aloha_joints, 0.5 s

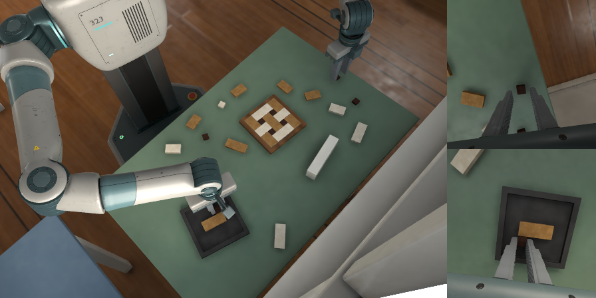R joints 90 18 -101 89 -90 79 -104, 632 -38 32, 0 0 -100, -10 -99 0, 18. L joints 107 82 -120 109 88 -76 29, 472 545 35, 0 0 -100, -4 100 0, 35. Torso joints 610. Base. Camera 951 -109 1096, -40 16 -90, 54 84 -8
[1.869, 1.429, -2.101, 1.898, 1.529, -1.330, 0.499, 0.27, 1.571, 0.312, -1.768, 1.545, -1.568, 1.371, -1.807, 0.14, 0.610, 0.000, 0.000, 0.000]

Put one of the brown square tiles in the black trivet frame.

[1.869, 1.429, -2.101, 1.898, 1.529, -1.330, 0.499, 0.27, 1.561, 0.311, -1.772, 1.544, -1.577, 1.363, -1.806, 0.10, 0.610, 0.000, 0.000, 0.000]
